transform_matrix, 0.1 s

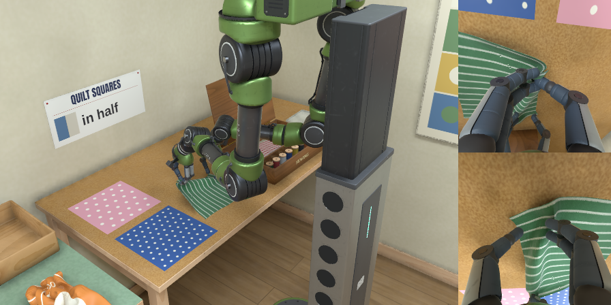R 518 -80 32, 1 0 -100, -100 0 -1, 36, tips 0 -27 145, 12 25 146, -12 26 147. L 529 76 66, 10 0 -99, 99 -1 10, 0, tips 0 9 141, 12 -1 144, -12 5 142. Base. Camera -564 1049 965, 58 -66 -48, -76 -64 -4
right matrix: -0.001 -1.000 0.010 0.518 -1.000 0.001 0.005 -0.080 -0.005 -0.010 -1.000 0.032; gripper: 0.036; thumb: 0.000 -0.027 0.145; index: 0.012 0.025 0.146; middle: -0.012 0.026 0.147
left matrix: 0.006 0.995 0.104 0.529 1.000 -0.006 0.003 0.076 0.004 0.104 -0.995 0.066; gripper: 0.000; thumb: 0.000 0.009 0.141; index: 0.012 -0.001 0.144; middle: -0.012 0.005 0.142
base: 0.000 0.000 0.000

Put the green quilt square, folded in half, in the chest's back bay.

right matrix: -0.001 -1.000 0.011 0.518 -1.000 0.001 0.005 -0.079 -0.005 -0.011 -1.000 0.021; gripper: 0.035; thumb: 0.000 -0.027 0.146
left matrix: 0.006 0.995 0.104 0.529 1.000 -0.006 0.004 0.076 0.004 0.104 -0.995 0.066; thumb: 0.000 -0.010 0.130; index: 0.012 0.017 0.133; middle: -0.012 0.016 0.135
